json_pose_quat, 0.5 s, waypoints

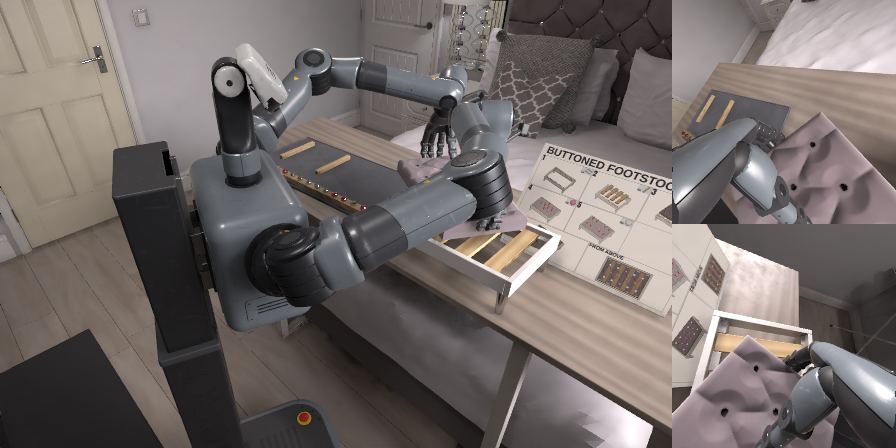R 619 -5 200, 7 45 -89, -17 -87 -45, 96, tips 17 -13 122, 29 108 123, 6 108 124, -18 107 121. L 661 235 216, -7 -37 -93, -16 -91 37, 96, tips 17 13 122, 29 -108 123, 6 -108 124, -18 -107 121. Base. Camera -55 -713 767, 31 77 -56, 92 -38 -2
{"right": {"position": [0.619, -0.005, 0.200], "rotation": [0.234, -0.968, 0.090, -0.014], "gripper": 0.096, "thumb": [0.017, -0.013, 0.122], "index": [0.029, 0.108, 0.123], "middle": [0.006, 0.108, 0.124], "ring": [-0.018, 0.107, 0.121]}, "left": {"position": [0.661, 0.235, 0.216], "rotation": [0.190, 0.978, -0.084, -0.017], "gripper": 0.096, "thumb": [0.017, 0.013, 0.122], "index": [0.029, -0.108, 0.123], "middle": [0.006, -0.108, 0.124], "ring": [-0.018, -0.107, 0.121]}, "base": [0.000, 0.000, 0.000]}

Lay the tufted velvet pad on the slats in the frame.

{"right": {"position": [0.645, -0.037, 0.204], "rotation": [0.238, -0.967, -0.087, 0.038], "gripper": 0.089, "index": [0.028, 0.103, 0.124], "middle": [0.006, 0.091, 0.126], "ring": [-0.017, 0.102, 0.122]}, "left": {"position": [0.606, 0.182, 0.215], "rotation": [0.210, 0.973, 0.095, 0.012], "gripper": 0.090, "index": [0.029, -0.106, 0.123], "middle": [0.006, -0.088, 0.126], "ring": [-0.017, -0.101, 0.123]}}
